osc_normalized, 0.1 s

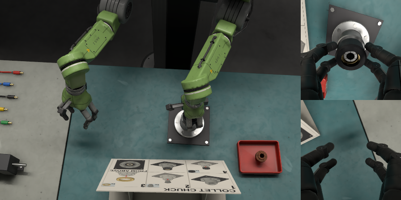R 525 -275 1024, 34 -6 -94, -24 -97 -3, 60, tips 19 -38 146, 18 38 147, -18 38 146, -18 -38 147. L 427 106 972, 0 1 -100, -94 -34 0, 51, tips 19 34 147, 18 -33 146, -18 -34 146, -18 33 146. Base. Camera 858 82 2175, -36 -10 -93, -19 98 -3

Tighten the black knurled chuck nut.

[0.000, 0.000, 0.000, 0.000, 0.000, 0.000, 0.03, 0.000, 0.000, 0.000, 0.000, 0.000, 0.000, 0.000, 0.000, 0.000, 0.000, 0.000, 0.000, 0.000, 0.000, 0.000, 0.000, 0.002, 0.323, 0.18, 0.000, 0.000, 0.000, 0.000, 0.000, 0.000, 0.000, 0.000, 0.000, 0.000, 0.000, 0.000, 0.000, 0.000, 0.000]
